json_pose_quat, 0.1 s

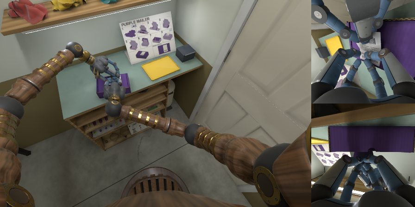R 727 177 959, 92 9 -38, 19 73 65, 4, tips 0 -11 179, 12 0 179, -1 13 179, -13 1 179. L 808 178 947, 6 -57 -82, -76 51 -41, 20, tips 0 17 176, 22 0 179, 0 -22 179, -17 0 177. Base. Head -7 57. Camera 103 -7 1645, 54 -7 -84, -13 -99 0
{"right": {"position": [0.727, 0.177, 0.959], "rotation": [0.504, 0.277, 0.782, 0.238], "gripper": 0.004, "thumb": [0.000, -0.011, 0.179], "index": [0.012, 0.000, 0.179], "middle": [-0.001, 0.013, 0.179], "ring": [-0.013, 0.001, 0.179]}, "left": {"position": [0.808, 0.178, 0.947], "rotation": [0.099, 0.408, -0.862, 0.284], "gripper": 0.020, "thumb": [0.000, 0.017, 0.176], "index": [0.022, 0.000, 0.179], "middle": [0.000, -0.022, 0.179], "ring": [-0.017, 0.000, 0.177]}, "base": [0.000, 0.000, 0.000], "head": [-0.128, 0.998]}

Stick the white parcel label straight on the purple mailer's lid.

{"right": {"position": [0.727, 0.177, 0.961], "gripper": 0.010, "thumb": [0.000, -0.015, 0.178], "index": [0.017, 0.001, 0.179], "middle": [-0.001, 0.017, 0.179], "ring": [-0.017, 0.001, 0.179]}, "left": {"position": [0.807, 0.177, 0.935], "rotation": [0.102, 0.409, -0.862, 0.282], "gripper": 0.043, "thumb": [0.000, 0.041, 0.185], "index": [0.023, 0.000, 0.179], "middle": [0.000, -0.023, 0.179], "ring": [-0.037, 0.007, 0.184]}}
